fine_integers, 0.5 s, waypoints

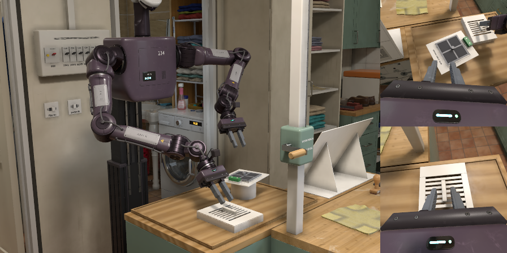R 643 -91 79, 71 -1 -71, -1 -100 0, 31. L 446 195 195, 67 -24 -71, -33 -94 0, 29. Base. Camera 1708 -1192 648, -74 65 -20, 66 75 -2
64274,-9136,7940,29008,-209,11981,3070,44563,19465,19529,27472,-4661,11376,2867,0,0,0

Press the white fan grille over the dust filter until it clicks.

66090,-9119,5097,28976,-136,11866,3070,44551,19473,19528,27447,-4730,11373,2867,-20,31,4
